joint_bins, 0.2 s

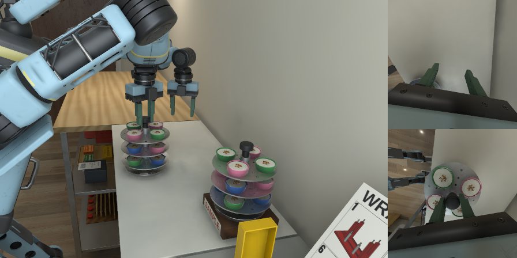R joints 149 11 -118 106 122 -64 151, 414 -16 172, 0 1 -100, 96 29 0, 32. L joints 122 16 -100 67 101 -86 105, 600 98 139, 0 0 -100, 82 -57 0, 63. Torso joints 440. Camera 139 -879 507, 43 82 -37, 89 -45 5

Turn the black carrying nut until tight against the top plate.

128 128 128 128 128 128 129 0 128 128 128 128 128 128 128 147 128
